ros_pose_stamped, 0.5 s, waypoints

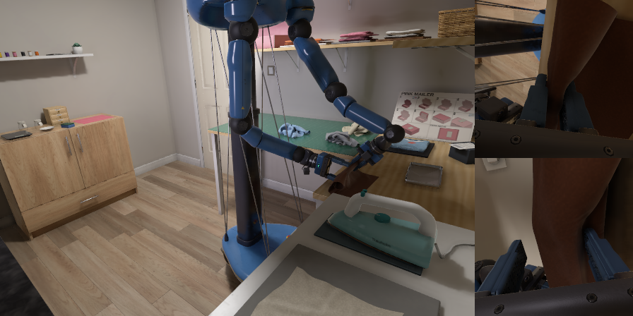R 445 -33 872, 99 -1 -17, -17 0 -99, 72. L 443 78 865, -64 1 -77, 77 -1 -64, 20. Base. Camera 831 -1129 1380, -63 69 -36, 76 65 -6
right_pose: {position: {x: 0.4450, y: -0.0331, z: 0.8719}, orientation: {x: -0.537, y: 0.545, z: -0.457, w: 0.453}}
right_gripper: {position: 0.0718}
left_pose: {position: {x: 0.4434, y: 0.0781, z: 0.8646}, orientation: {x: -0.669, y: -0.660, z: 0.240, w: 0.244}}
left_gripper: {position: 0.0199}
base: {forward: 0.0000, left: 0.0000, turn_left: 0.000}

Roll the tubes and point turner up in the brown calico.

right_pose: {position: {x: 0.4555, y: -0.0339, z: 0.8707}, orientation: {x: -0.538, y: 0.545, z: -0.457, w: 0.452}}
right_gripper: {position: 0.0688}
left_pose: {position: {x: 0.4434, y: 0.0780, z: 0.8647}, orientation: {x: -0.669, y: -0.660, z: 0.240, w: 0.244}}
left_gripper: {position: 0.0169}
base: {forward: 0.0001, left: 0.0000, turn_left: 0.000}
